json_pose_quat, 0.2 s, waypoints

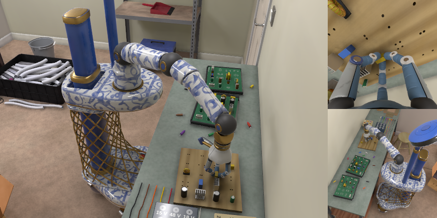R 555 -404 33, -1 0 -100, 86 51 -1, 10, tips 0 -13 146, 11 6 146, -11 7 146. Base. Camera 517 -1204 940, -17 78 -61, 98 22 0
{"arm": {"position": [0.555, -0.404, 0.033], "rotation": [0.004, -0.497, -0.868, 0.004], "gripper": 0.010, "thumb": [0.000, -0.013, 0.146], "index": [0.011, 0.006, 0.146], "middle": [-0.011, 0.007, 0.146]}, "base": [0.000, 0.000, 0.000]}

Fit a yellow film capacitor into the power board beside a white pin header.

{"arm": {"position": [0.555, -0.404, 0.041], "gripper": 0.000, "thumb": [0.000, -0.008, 0.144], "index": [0.004, 0.002, 0.142], "middle": [-0.004, 0.002, 0.142]}}
